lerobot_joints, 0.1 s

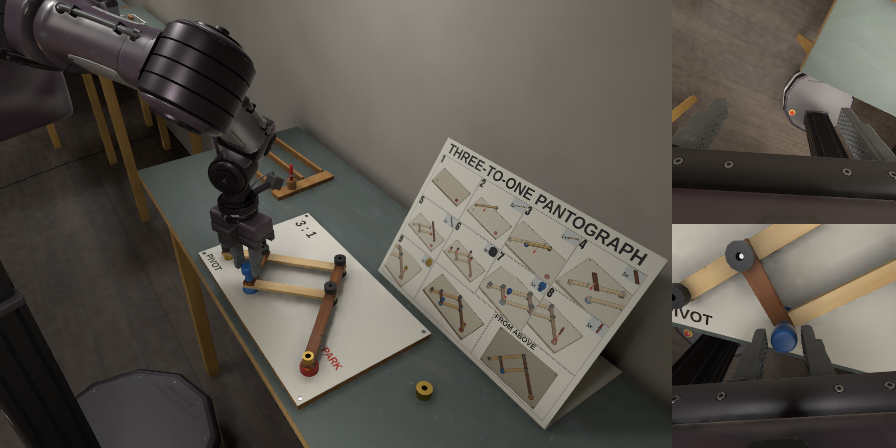R joints 66 93 -110 127 -52 -24 113, 238 -355 73, 0 0 -100, 4 -100 0, 33. L joints -30 129 35 116 -73 29 142, 429 292 355, 0 0 -100, 0 -100 0, 110. Torso joints 889. Base. Camera -227 -935 704, 63 50 -60, 61 -79 -1
{"right_j1.pos": 66.1, "right_j2.pos": 93.1, "right_j3.pos": -110.4, "right_j4.pos": 127.2, "right_j5.pos": -51.6, "right_j6.pos": -24.0, "right_j7.pos": 113.0, "right_grip.pos": 30, "left_j1.pos": -30.0, "left_j2.pos": 129.4, "left_j3.pos": 35.3, "left_j4.pos": 115.8, "left_j5.pos": -72.8, "left_j6.pos": 29.1, "left_j7.pos": 142.2, "left_grip.pos": 100, "t1.pos": 888.6, "forward.pos": 0.0, "left.pos": 0.0, "turn_left.pos": 0.0}

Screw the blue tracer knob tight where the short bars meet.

{"right_j1.pos": 64.3, "right_j2.pos": 93.2, "right_j3.pos": -108.7, "right_j4.pos": 127.2, "right_j5.pos": -51.4, "right_j6.pos": -24.0, "right_j7.pos": 85.9, "right_grip.pos": 30, "left_j1.pos": -30.0, "left_j2.pos": 129.4, "left_j3.pos": 35.3, "left_j4.pos": 115.8, "left_j5.pos": -72.8, "left_j6.pos": 29.1, "left_j7.pos": 142.2, "left_grip.pos": 100, "t1.pos": 888.5, "forward.pos": 0.0, "left.pos": -0.1, "turn_left.pos": 0.0}
